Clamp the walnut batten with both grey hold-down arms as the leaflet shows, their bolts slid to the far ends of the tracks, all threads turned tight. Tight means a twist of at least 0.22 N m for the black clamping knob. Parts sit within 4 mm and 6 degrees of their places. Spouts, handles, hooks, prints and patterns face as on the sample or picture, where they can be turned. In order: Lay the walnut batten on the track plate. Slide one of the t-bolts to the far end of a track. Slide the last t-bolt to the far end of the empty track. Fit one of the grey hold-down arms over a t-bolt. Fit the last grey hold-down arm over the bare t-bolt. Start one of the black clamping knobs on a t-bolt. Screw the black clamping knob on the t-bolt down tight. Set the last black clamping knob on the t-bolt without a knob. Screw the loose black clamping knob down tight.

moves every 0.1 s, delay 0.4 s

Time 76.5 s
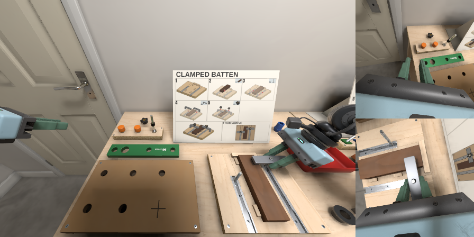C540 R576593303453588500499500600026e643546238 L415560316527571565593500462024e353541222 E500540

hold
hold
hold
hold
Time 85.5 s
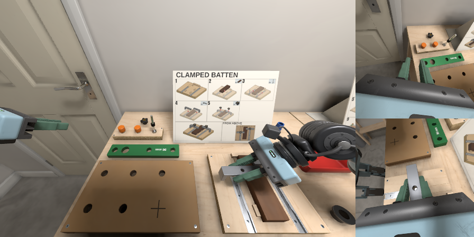C540 R540586291429571498497500600026e640549245 L415561316527571565593500462024e353541222 E500540

R500506500
R500506500
R500505500
R500505500
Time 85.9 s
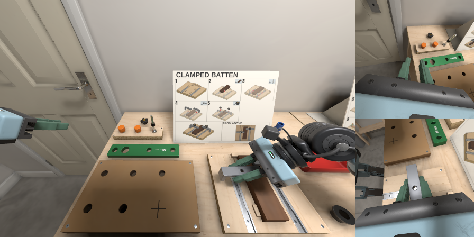C540 R540588291429571498498500600026e640549245 L415561316527571565593500462024e353541222 E500540

R500505500
R500506500
R500506500
R500505500
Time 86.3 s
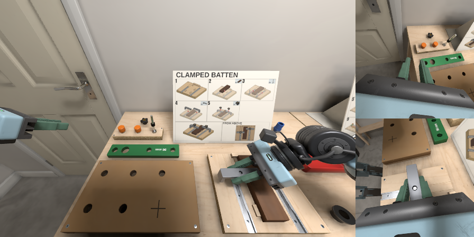C540 R540590291429571498498500600026e640550245 L415561316527571565593500462024e353541222 E500540

R500505499
R500505499
R500505500
R500506501
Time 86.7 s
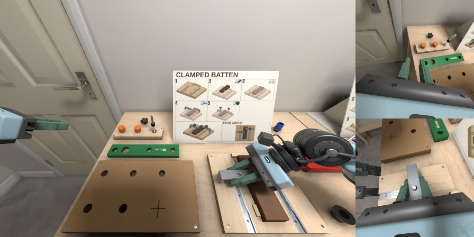C540 R540593291429571498498500600026e640551245 L415561316527571565593500462024e353541222 E500540

R500500500
hold
hold
hold
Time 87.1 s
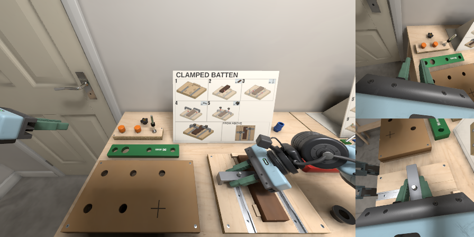C540 R540595291429571498498500600026e640551245 L415561316527571565593500462024e353541222 E500540

hold
hold
R500500500500500500517
hold
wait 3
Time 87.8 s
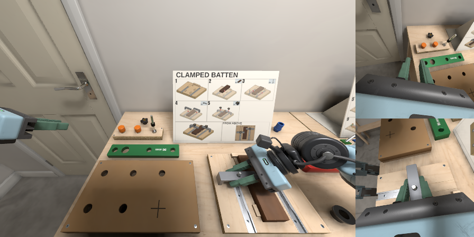C540 R540595291429571498498500600026e640551245 L415561316527571565593500462024e353541222 E500540

hold
R500490500 L503503504498497501500
R501478501 L507507509496494502500
R503470503500502500500 L513511516493491502500
R507465505501506500500 L516514521491488502503
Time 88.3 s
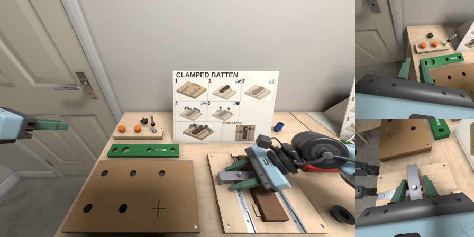C540 R540595291429571498498500600043e640551245 L415561316527571565593500462024e353541222 E500540

R513465508500511500500 L518516523490486503500
R518466511500515500500 L518516522490485502506
R520468512500517501500 L519515522489485502500
R521471513500518501500 L519515522489486501506
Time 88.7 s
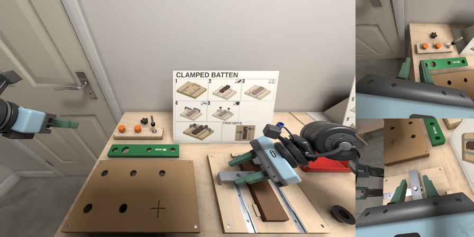C540 R541585292429571500501500600043e641549244 L419564321518576562596500472024e355544233 E500540

R522475514500518500500 L519515522490486500500
R522479514500518500500 L518515522490486500507e529501537
R523483514500518500500 L519515522490486500500
R523485514500518500500 L519515522490486499505
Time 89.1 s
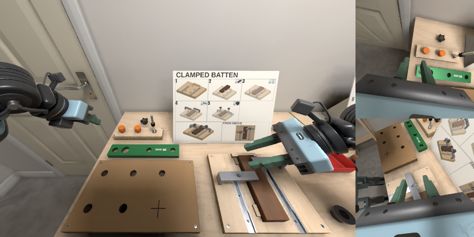C540 R549570296431571517524500597043e643544237 L427571332503586551600500494037e365549258 E500540

R523488514500518500500 L519514522490486498500
R523490513500518501500 L520514521491485497504
R523492513500518501500 L520515521491485497500
R523495513500518500500 L520514522491486496500
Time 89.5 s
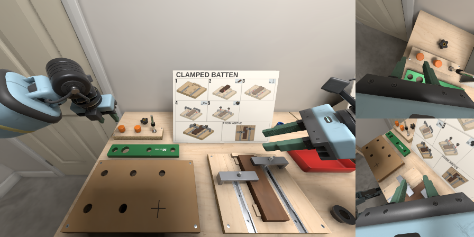C540 R559561303439571535550500587043e645542230 L435578341494593536599500516049e378550275 E500540

R523498513500518500500 L520514522491486496500
R524500513500518500500 L520514522492486495500
R523503512500518500500 L520513521492486495500
R521504511501516500500 L519512520493487495503
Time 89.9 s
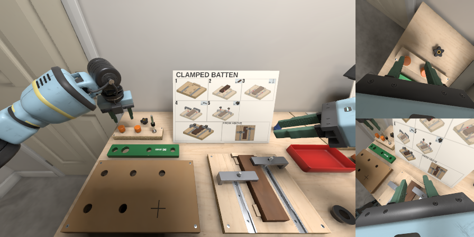C540 R569557309450570551572500570043e645541226 L444584351491598520593500538053e394551287 E500540

R517505508501513500500 L515509516495490496500
R512504506500509500500 L510506511497494497500
L504503505499497498500
R501501501500501499500
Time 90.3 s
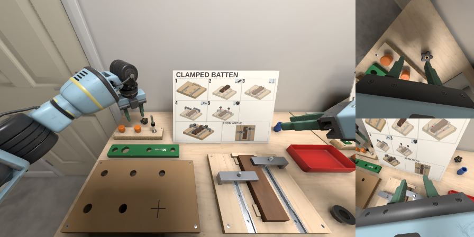C540 R579557314466570562588501548043e646541223 L453590360496600504582501557053e411551295 E500540

R500500500
R500500499500500500500 L500500500
hold
R500500500
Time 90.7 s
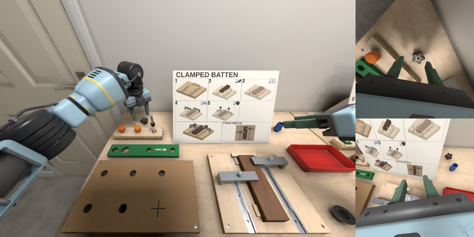C540 R583559316473570566593500538043e646541222 L457592364500600500577500563056e421550297 E500540

hold
hold
hold
L502506502500500500497
L503512504500501500500
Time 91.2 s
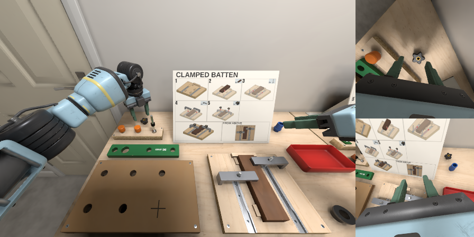C540 R583559316473570566593500538043e646541222 L457592364500600500577500563056e421551297 E500540

L504515504
L503515503500501501497
L502515502
L500512500
L500507500
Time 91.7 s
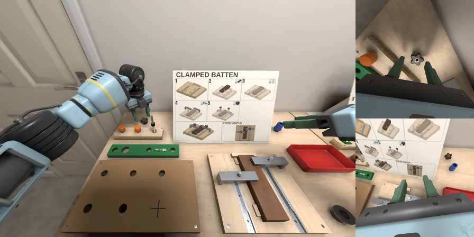C540 R583559316473570566593500538043e646541223 L458596365500600500578500563053e422551298 E500540

hold
L500500500
hold
L500500500500500500460
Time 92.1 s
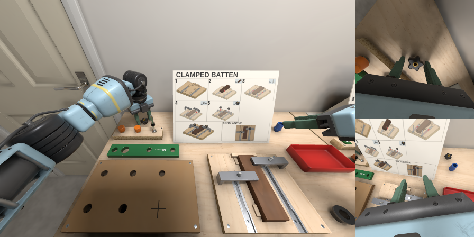C540 R583559316473570566593500538043e646541223 L459602366499600500578501562050e424554298 E500540

L500500500500500500460
L500499500500500500460
L500499500500500500490
L500500500500500500490
L500500500500500500490
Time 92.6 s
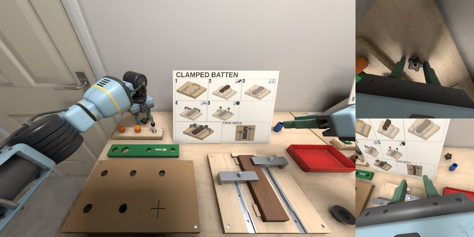C540 R583559316473570566593500538043e646541223 L459602366499600500578501562040e424554298 E500540

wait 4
L500490499
L500479498
L500468497
L500462494
L500456491
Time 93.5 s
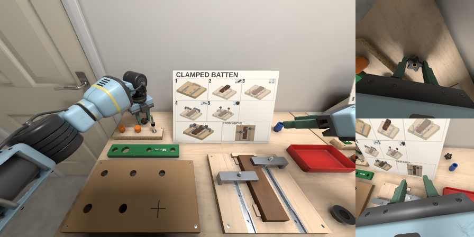C540 R583559316473570566593500538043e646541223 L459601366499600500578501562039e424554298 E500540

L500453489e493474499
L500452489500500499500e492468498
L501455489e493464496
L501465492e496468496
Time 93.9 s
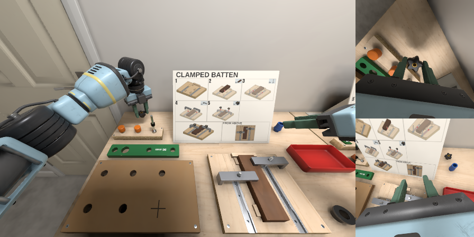C540 R583559316473570566593500538043e646541223 L458587364499600500578501562039e422548298 E500540

L500476495e499479497
L499490497e500491498
L500495500
hold
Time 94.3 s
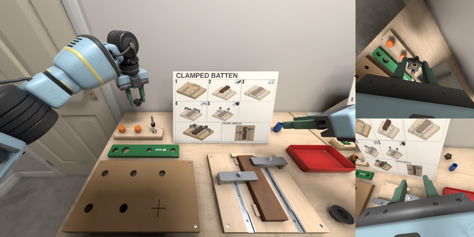C540 R583560317473570566593500538043e646542223 L459567359500600500579500562039e419536297 E500540

L501499500
hold
B498497500
B496491500
